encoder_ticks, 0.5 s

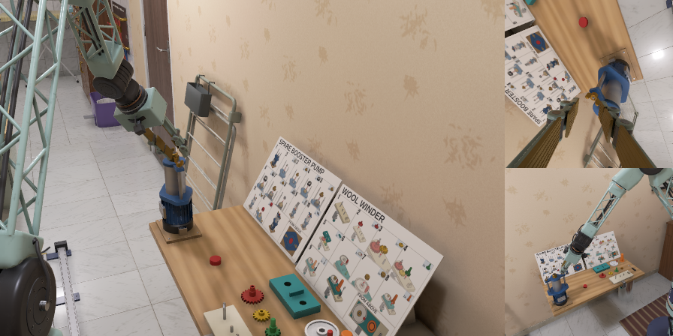R joints -17 33 111 -78 21 79, 898 146 326, 58 -19 -80, -7 96 -28, 45. Torso joints 156. Base. Camera -425 -557 913, 87 29 -40, 32 -95 0
1851,2420,3308,1165,2287,2945,45,156,0,0,2048

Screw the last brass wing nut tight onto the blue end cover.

1872,2429,3247,1532,2301,2422,45,156,0,0,2048
